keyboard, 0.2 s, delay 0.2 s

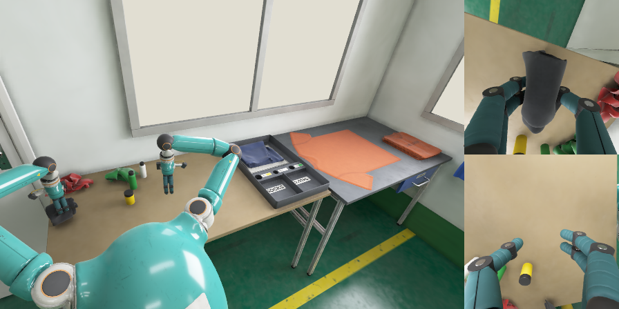R -229 775 871, 0 100 -1, 20 -1 -98, 59, tips 0 -39 145, 12 37 147, -12 38 147. L -668 837 758, -5 100 5, -68 -7 73, 22, tips 0 19 146, 12 -20 147, -12 -19 147. Base. Camera 1727, 5 55 83, 100 -8 0

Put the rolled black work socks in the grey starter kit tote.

L> d8 r20 s1 k2 e1 l2 x2
